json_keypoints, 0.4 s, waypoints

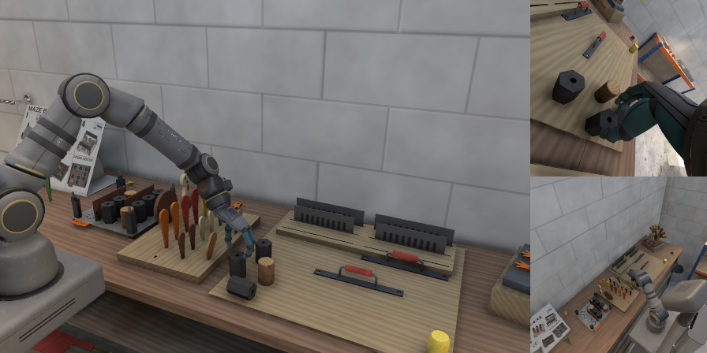R 405 -312 88, 1 0 -100, -27 -96 0, 50, tips 12 8 105, 18 70 105, 3 70 105. Base. Camera -409 -761 657, 84 39 -38, 42 -91 1
{"arm": {"points": [404.2, -312.6, 207.7, 414.2, -278.7, 87.8, 395.7, -345.8, 87.5], "thumb": [12.4, 8.2, 104.6], "index": [18.1, 70.2, 105.2], "middle": [3.3, 70.4, 105.0]}, "base": [0.0, 0.0, 0.000]}

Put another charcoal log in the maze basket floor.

{"arm": {"points": [403.9, -312.0, 187.3, 412.2, -285.4, 67.4, 397.8, -337.9, 67.2], "thumb": [12.5, 16.2, 104.6], "index": [18.1, 62.0, 105.2], "middle": [3.3, 62.4, 105.0]}}
